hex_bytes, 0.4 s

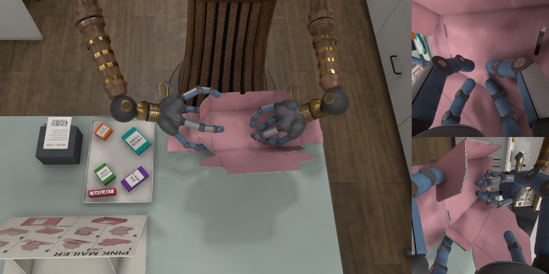R 50 1107 543, 93 37 7, 32 -65 -69, 157, tips 0 -91 179, 85 0 179, 0 86 179, -97 0 179. L 223 1169 532, -70 71 -2, 49 50 71, 33, tips 0 26 178, 27 0 179, 0 -27 179, -27 0 179. Base. Camera 2040, 3 92 40, 100 -4 0

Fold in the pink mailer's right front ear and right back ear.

7FF7FB8558008008004A480088280C79580080B80079580B8A980380C800800800800800800C0B800800800800800800800800800800800800800800800
